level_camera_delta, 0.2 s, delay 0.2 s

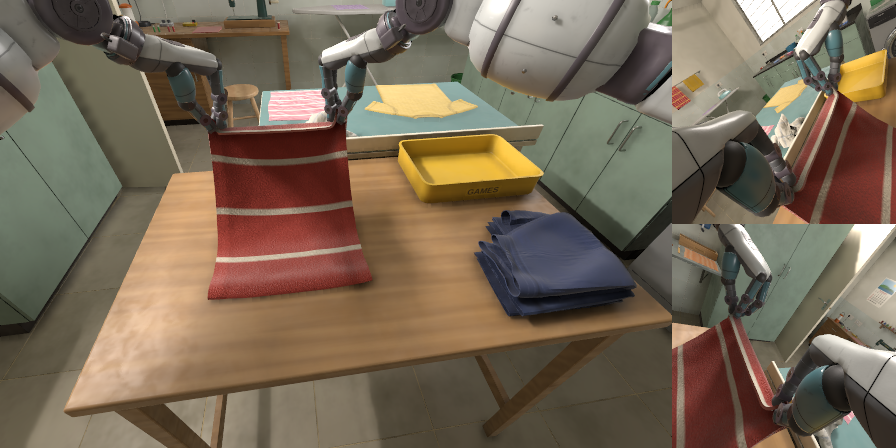R 1 249 623, -15 98 10, -80 -18 57, 0, tips 21 47 154, 31 63 155, 4 59 153. L -237 247 583, 10 98 15, -58 18 -80, 0, tips 18 -44 153, 30 -61 154, 7 -63 155. Base. Head -10 42. Camera 463, 0 67 74, 100 0 0

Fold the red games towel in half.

R497500521500501500500t505539482i497473487m503490494 L496498521500499500500t507461483i498525487m500513492 B500500500 E500500
